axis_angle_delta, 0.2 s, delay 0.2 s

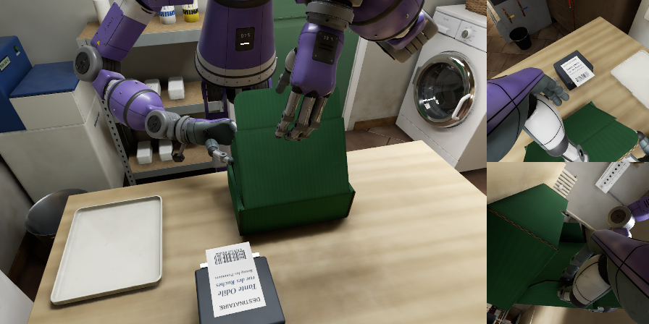R 427 -103 128, 98 22 3, -22 97 11, 0, tips 15 33 124, 21 46 124, 4 48 125, -13 51 122. L 485 -31 264, -38 -24 -89, -92 22 33, 82, tips 15 2 124, 21 -95 125, 4 -95 126, -12 -96 122. Base. Camera 904 -179 519, -75 14 -64, 21 98 -2

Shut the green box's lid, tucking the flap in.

right position: 0.1 0.0 -0.1; rotation: 0.88 0.33 0.35 0.3; thumb: 0.5 1.3 -0.4; index: 0.0 -0.4 -0.2; middle: 0.1 -0.3 -0.2; ring: 0.1 -0.4 -0.2
left position: -2.2 -3.4 -1.9; rotation: -0.33 0.50 0.80 1.2; gripper: 8.2; thumb: 0.0 0.1 0.0; index: 0.0 0.0 0.0; middle: 0.0 0.0 0.0; ring: 0.0 0.0 0.0
base: 0.0 0.0 0.0
